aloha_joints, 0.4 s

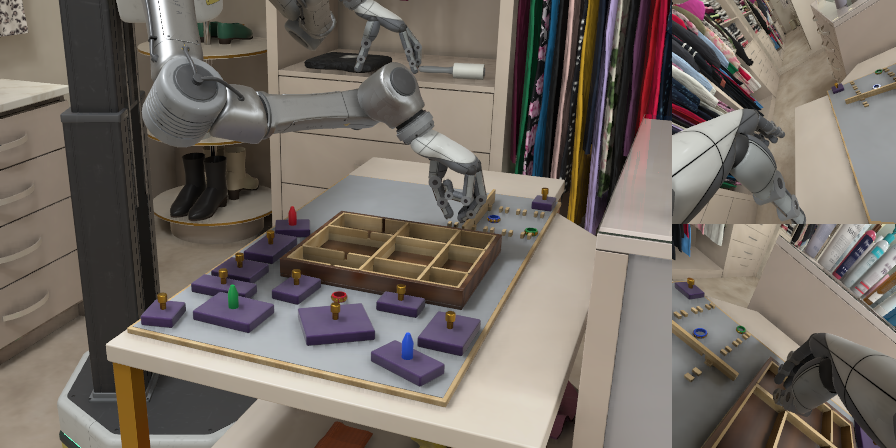R joints 8 51 -33 110 12 -65 65, 566 -396 86, 3 1 -100, 95 -31 2, 7, tips 17 41 133, 25 63 135, 6 65 134, -11 43 70. L joints 33 35 -58 140 12 -110 76, 476 105 242, 0 0 -100, -100 0 0, 104, tips 9 10 133, 25 -112 135, 6 -113 135, -11 -113 131. Torso joints 784. Base. Camera 367 -1716 563, 0 94 -35, 100 0 0
[0.576, 0.617, -1.018, 2.452, 0.214, -1.917, 1.334, 1.00, 0.009, 0.010, 0.133, 0.025, -0.112, 0.135, 0.006, -0.113, 0.135, -0.011, -0.113, 0.131, 0.132, 0.882, -0.573, 1.912, 0.204, -1.135, 1.139, 0.07, 0.017, 0.041, 0.133, 0.025, 0.063, 0.135, 0.006, 0.065, 0.134, -0.011, 0.043, 0.070, 0.784, 0.000, 0.000, 0.000]

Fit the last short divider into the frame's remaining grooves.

[0.575, 0.617, -1.019, 2.453, 0.213, -1.916, 1.334, 1.00, 0.009, 0.010, 0.133, 0.025, -0.112, 0.135, 0.006, -0.113, 0.135, -0.011, -0.113, 0.131, 0.293, 0.677, -0.707, 1.839, 0.043, -1.287, 1.204, 0.13, 0.016, 0.036, 0.134, 0.026, 0.066, 0.136, 0.006, 0.065, 0.135, -0.011, 0.043, 0.071, 0.785, 0.000, 0.000, 0.000]
